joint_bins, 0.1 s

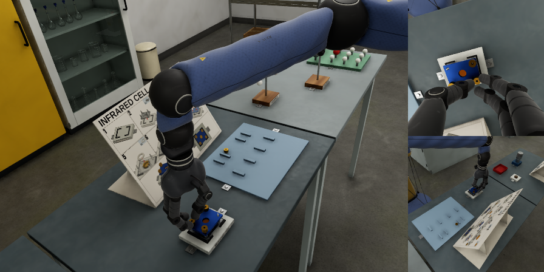R joints 96 -12 -100 52 -84 12 89, 851 281 55, 0 1 -100, 41 91 0, 2, tips 0 -14 176, 15 15 177, -15 7 177. Torso joints 622. Camera 491 718 684, 46 -69 -57, -86 -49 -10

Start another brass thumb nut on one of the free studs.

129 130 128 133 130 127 167 0 128 128 128 128 128 128 128 128 128 127
